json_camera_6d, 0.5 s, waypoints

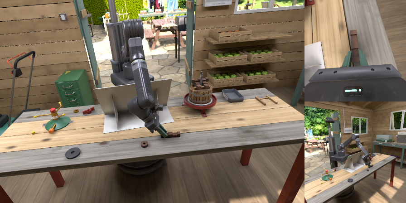R 65 169 983, 63 68 37, -3 50 -86, 21. Base. Camera 663, -7 -87 -50
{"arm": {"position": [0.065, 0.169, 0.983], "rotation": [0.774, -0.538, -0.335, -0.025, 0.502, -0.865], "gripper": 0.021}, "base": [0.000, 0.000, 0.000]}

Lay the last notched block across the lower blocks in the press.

{"arm": {"position": [0.174, 0.059, 0.906], "rotation": [0.777, -0.550, -0.306, 0.009, 0.496, -0.868], "gripper": 0.000}, "base": [0.000, 0.000, 0.000]}
